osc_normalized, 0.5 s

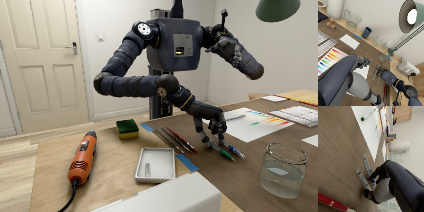R 621 -230 767, 61 -3 -79, 11 99 4, 13, tips 15 27 124, 15 66 126, 6 44 74, -10 40 66, -21 39 60. L 427 -34 1009, 29 -86 -42, -87 -42 26, 96, tips 15 12 123, 21 -106 124, 4 -106 125, -13 -107 122, -28 -104 102. Camera 975 -616 1043, -83 46 -31, 48 88 0

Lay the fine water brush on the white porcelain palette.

[0.000, 0.000, -0.021, 0.000, 0.000, 0.000, 0.89, -0.002, 0.037, 0.000, 0.001, -0.040, 0.001, 0.000, 0.000, 0.000, 0.000, 0.000, 0.000, 0.000, 0.000, 0.000, 0.000, 0.000, 0.000, 0.000, 0.000, 0.000, -1.00, 0.000, 0.000, 0.000, 0.000, 0.000, 0.000, 0.000, 0.000, 0.000, 0.000, 0.000, 0.000, 0.000, 0.000, 0.000]
